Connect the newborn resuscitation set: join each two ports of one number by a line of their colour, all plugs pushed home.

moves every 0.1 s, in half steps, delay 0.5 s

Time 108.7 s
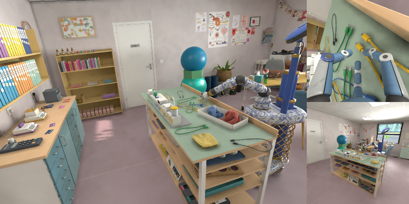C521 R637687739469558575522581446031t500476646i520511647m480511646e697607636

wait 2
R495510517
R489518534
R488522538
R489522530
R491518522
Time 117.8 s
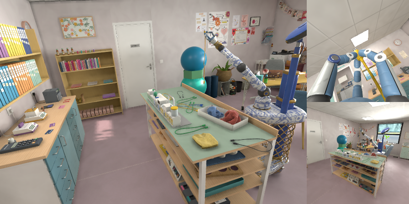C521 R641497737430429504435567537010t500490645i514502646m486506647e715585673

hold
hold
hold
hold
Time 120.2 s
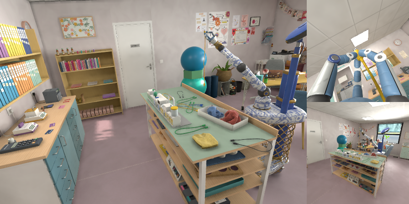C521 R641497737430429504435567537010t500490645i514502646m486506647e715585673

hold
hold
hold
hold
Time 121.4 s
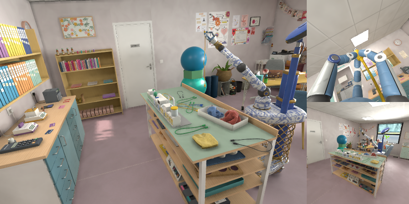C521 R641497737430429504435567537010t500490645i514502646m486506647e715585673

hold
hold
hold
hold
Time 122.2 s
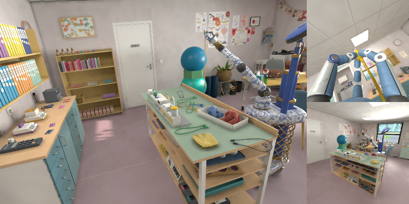C521 R641497737430429504435567537010t500490645i514502646m486506647e715585673

B498503498
B496507496
B494510494
B492513492
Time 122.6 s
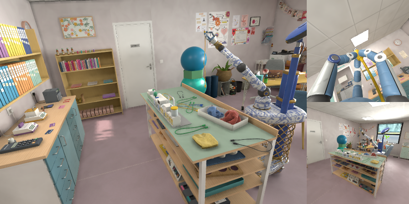C521 R641497737430429504435567537010t500490645i514502646m486506647e715585673

Rm512495494 B490515490
B489518488
B487521486
B485524485
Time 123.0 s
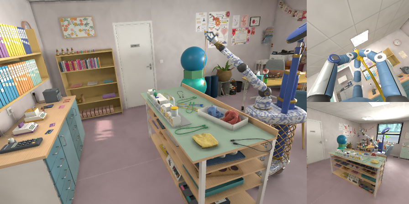C521 R643497737430429505435567537010t500490645i514502646m486506647e716585672

B484526484
B483528482
B481531480
B480533479
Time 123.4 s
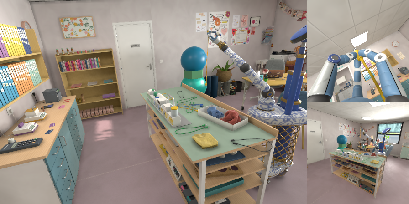C521 R650497734430429507437567539010t500490645i514502646m486506647e721585667

B479535478
B478537476
B476539475
B475540474
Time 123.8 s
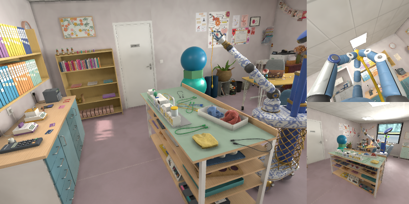C521 R661497729430429511439567543010t500490645i514502646m486506647e728585658

B475541474
B475542473
B474544472
B474544472
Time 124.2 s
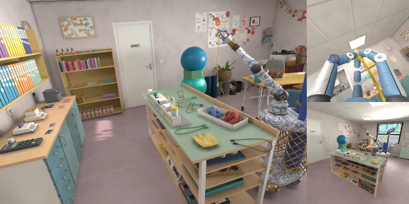C521 R676497721431429515442567547010t500490645i514502646m486506647e737585646

Ri489500496 B473545472
B473545472
B473545471
B473544471
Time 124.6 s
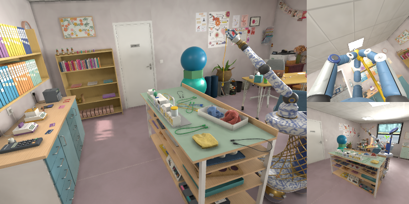C521 R692497710433429521446567551010t500490645i514502646m486506647e746585631

B473544472
B474544472
B474544472
B475543473
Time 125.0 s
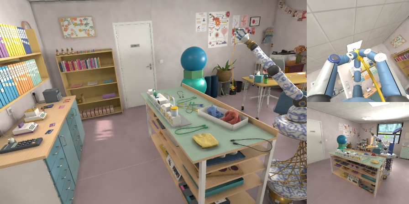C521 R708496697435429527451567556010t500490645i514502646m486506647e755585614

B475541474
B476540475
B477538476
B478536477
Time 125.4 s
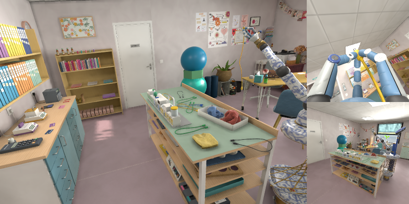C521 R723497684437429532456567560010t500490645i514502646m486506647e763585597

B479535478
B480533479
B481531480
B482528482
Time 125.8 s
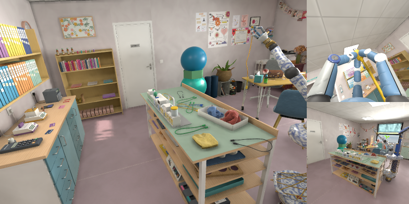C521 R736497670440429537461567563010t500490645i514502646m486506647e768585580

Rm513496494 B484526483
B486523485
B488521487
B489518489
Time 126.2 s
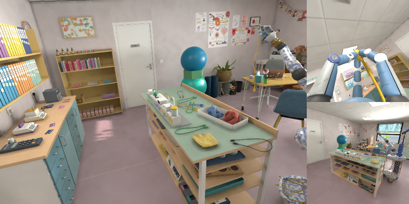C521 R744496659442429541464567566010t500490645i514502646m486506647e772585565

B490515490
B492512492
Rm512495494 B494509494
B496506496
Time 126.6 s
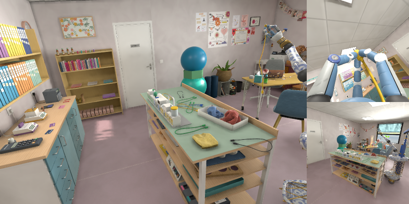C521 R752497648445429544468567568010t500490645i514502646m486506647e774585554

hold
B500502499
Rt500501500 B500502499
B500504498
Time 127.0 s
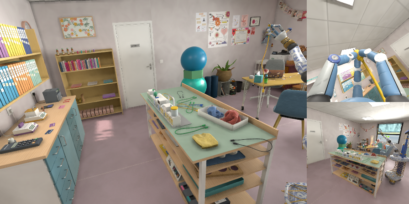C521 R755496643446429546470567568010t500490645i514502646m486506647e775585547

B500507496
B499510495
B499511494
B499513493
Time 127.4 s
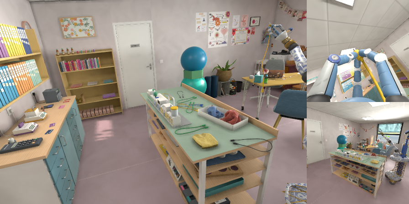C521 R756497642446429546471567569010t500490645i514502646m486506647e775585545

B500516492
B500518491
B499520490
B499522489
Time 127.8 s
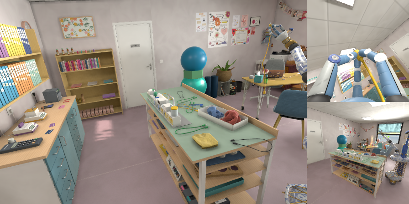C521 R755497640447429546471567569010t500490645i514502646m486506647e774585544

B499525487
B499527486
B499529485
B499530484
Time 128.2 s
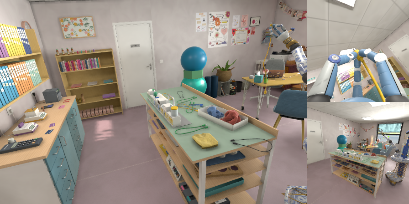C521 R755497635448429548473567570010t500490645i514502646m486506647e771585539

B499532483
B499534483
B499537482
B499539480
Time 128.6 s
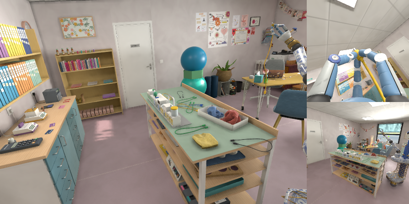C521 R754497629450429550476567571010t500490645i514502646m486506647e767585532

Rt500502499 B499540479
B499541479
B499543478
B499545477
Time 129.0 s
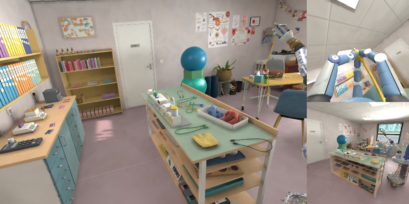C521 R753497621453429552480567572010t500490645i514502646m486506647e760585524

Rt500501499 B499547476
B499548475
Rm513495494 B499549474
B499550474
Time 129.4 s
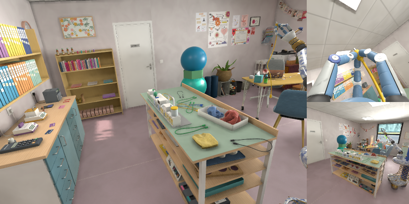C521 R750497611456429555484567573010t500490645i514503646m486506647e752585514

B498552474
B498553473
B499554472
B499555472
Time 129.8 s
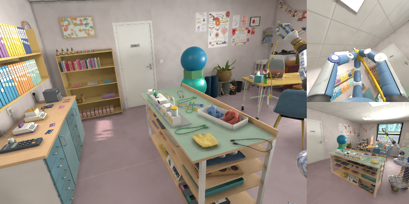C521 R746497599461429558490567574010t500490645i514502646m486506647e741585503

B499556471
B499557470
B499558470
B499559470
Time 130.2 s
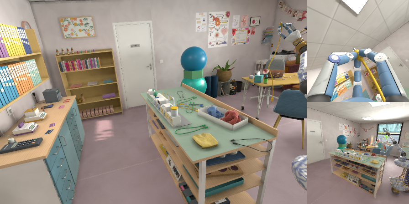C521 R742497588465429561495567574010t500490645i514502646m486506647e728585491

B499559470
B499559470
B499560469
B499561469
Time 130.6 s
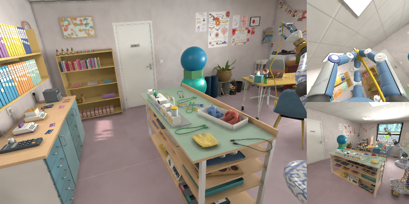C521 R736496575470429564502567575010t500490645i514502646m486506647e713585480

B499561469
B499560469
B499561468
B499561469
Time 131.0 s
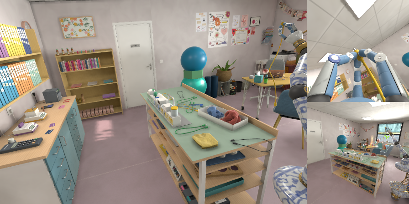C521 R726497561477429567510567574010t500490645i514502646m486506647e696585470

B499561469
B499560469
Ri490500496 B499560469
B499560469
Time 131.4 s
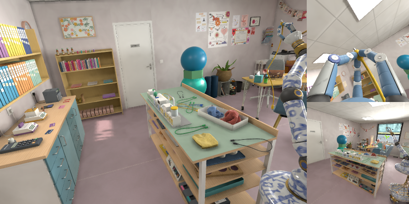C521 R717497549484429569517567573010t500490645i514502646m486506647e678585461

B498560469
B498559470
B499559470
B499558470
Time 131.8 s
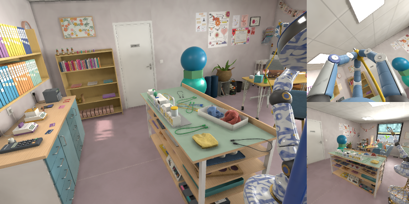C521 R706497538491429570524567571010t500490645i514502646m486506647e659585454

B499557470
B499556471
B499555472
B499554472
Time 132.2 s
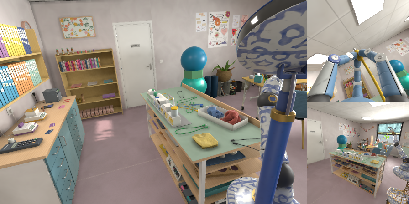C521 R694496527497429570530567568010t500490645i514503646m486506647e639585448

B499553473
B499552473
B499551474
B499550474
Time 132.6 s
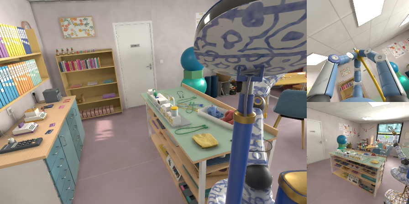C521 R682497519504429570536567565010t500490645i514503646m486506647e620585445

B499548475
B499547476
B498545477
B498544478
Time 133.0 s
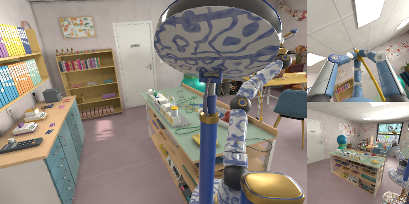C521 R672497513509429570541567562010t500490645i514503646m486506647e603585444

B499542479
Rt500501500 B499540479
B499538480
B499537481
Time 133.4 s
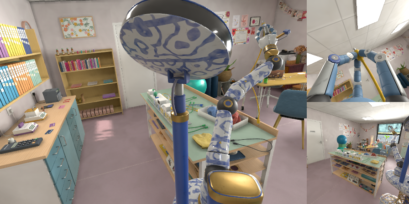C521 R661497507514429569546567559010t500490645i514503646m486506647e586585444

B499535482
B499533483
B499531484
B499529485
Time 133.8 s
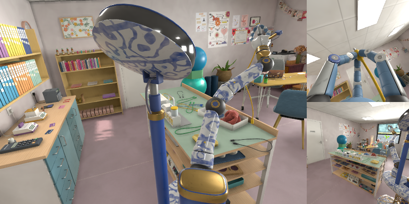C521 R650497503519429568550567555010t500490645i514503646m486506647e572585445

B499527486
B499525488
B499523489
B500520489
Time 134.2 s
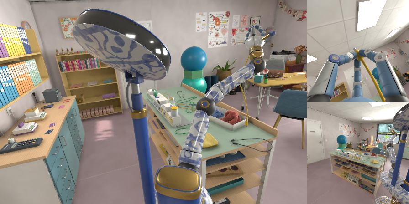C521 R641497500523429567553567553010t500490645i514503646m486506647e560585446

B500518490
B499516492
B499514493
B499512494
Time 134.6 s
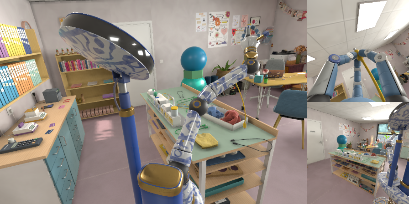C521 R635497498526429566555567550010t500490645i514503646m486506647e551585448

B500510495
B500507496
B500504498
B500502499
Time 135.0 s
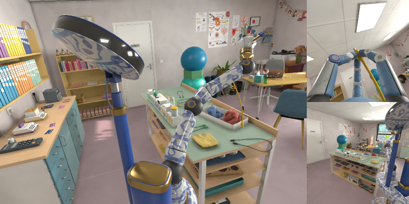C521 R630497497527429565556567549010t500490645i514503646m486506647e545585449

B500502499
B500504498
B501507496
B501511494
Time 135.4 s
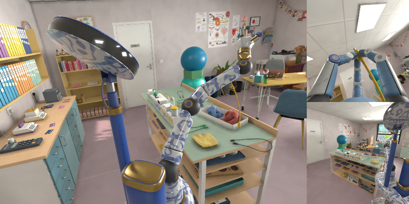C521 R628497497528429565557567548010t500490645i514503646m486506647e542585450

B502515492
B502518491
B502522489
B503526486
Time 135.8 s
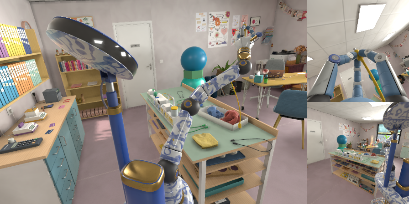C521 R628497496529429564557567548010t500490645i514503646m486506647e541585450

B504529484
B504532483
B504535481
B505539480
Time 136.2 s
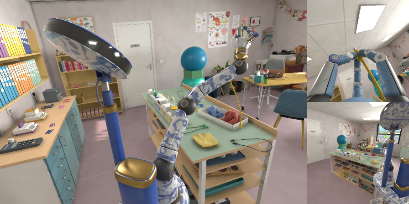C521 R624497497530429564558567546010t500490645i514503646m486506647e537585453

B506542478
B506545476
B506547475
B506549474
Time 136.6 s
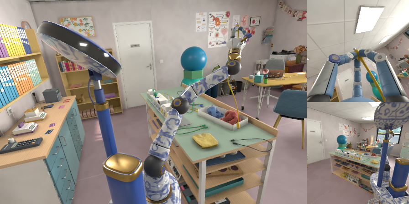C521 R619497497533429562560567544010t500490645i514503646m486506647e529585457

B507552472
B507554471
B507556470
B508558469
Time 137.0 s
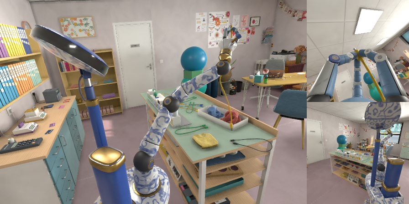C521 R608497498538429560564567539010t500490645i514503646m486506647e517585464

B509560468
B508561468
B508562467
B509563467
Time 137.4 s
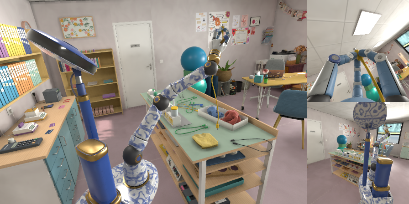C521 R598497500542429557566567534010t500490645i514503646m486506647e504585474

B509564466
B509565466
B509565465
B509565466
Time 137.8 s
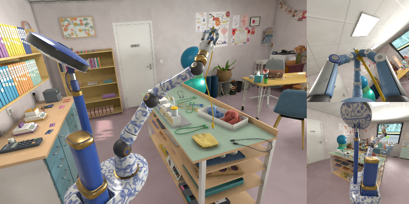C521 R586497504547429552569567527010t500490645i514503646m486506647e489585487

B509565466
B509564466
B509563466
B509563466
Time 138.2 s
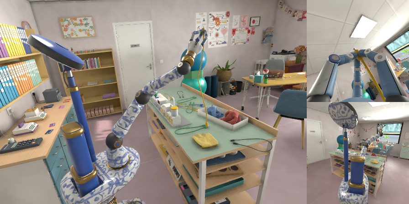C521 R572497509553429547572567520010t500490645i514503646m486506647e474585503

B508563467
B508561468
B508559468
B508558469
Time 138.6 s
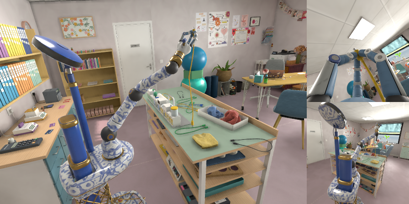C521 R558497517558429541574567511010t500490645i514503646m486506647e462585520

B508557470
B507554471
B507552472
B507549474
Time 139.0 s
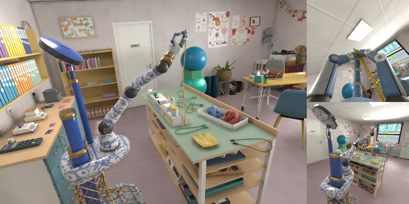C521 R547496525561429535575567504010t500490645i514503646m486506647e451585538

B506547475
B505545477
Rt501502499 B505542478
B505539479
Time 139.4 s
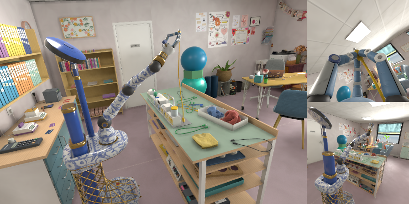C521 R538497533564429529575567497010t500490645i514503646m486506647e443585555

B505535481
B504532483
B503529485
B503526487
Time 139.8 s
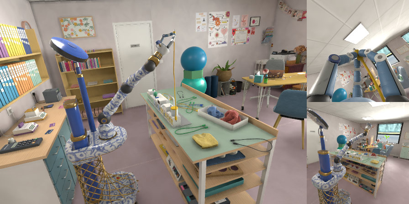C521 R530496540566429524574567492010t500490645i514503646m486506647e438585570

B503522488
B502518490
B502514492
B501511494
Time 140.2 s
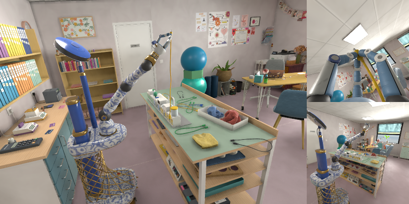C521 R526497545568429520574567488010t500490645i514503646m486506647e435585581

B501507496
B500504499
hold
hold
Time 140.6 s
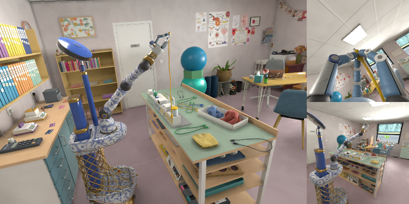C521 R523497550568429518573567485010t500490645i514503646m486506647e433585588

hold
hold
hold
hold
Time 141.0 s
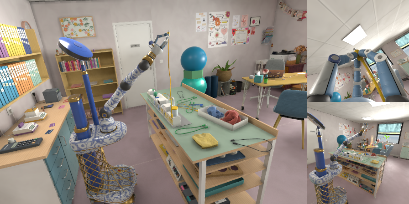C521 R522497551568429517573567484010t500490645i514503646m486506647e432585591

Rt501501499
Rt501501499
Rt501501499
Rm512496494
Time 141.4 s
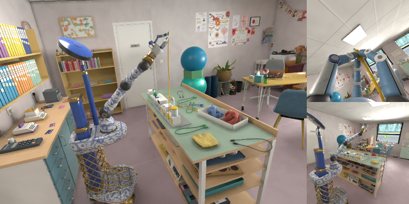C521 R522497551568429517573567484010t500490645i514503646m486506647e432585591

hold
Rt501501500
Rt501501500
hold
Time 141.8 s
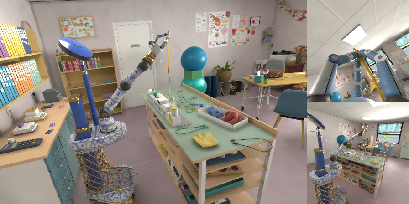C521 R522497551568429517573567484010t500490644i514503646m486506647e432585591

R500500498e488490498
R497498496e477480494
Re472478490
R498498498t501501499e472480488
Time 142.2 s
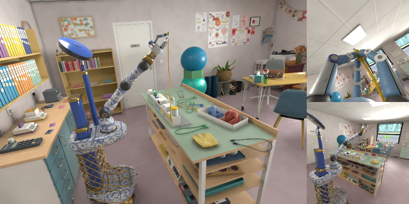C521 R522497551568429517573567484010t500490645i514503646m486506647e432585591

R500500498500500500500t501501499e473482486
Rt501501499e473482484
R500498498e475484484
R498498498t501501500e477486484
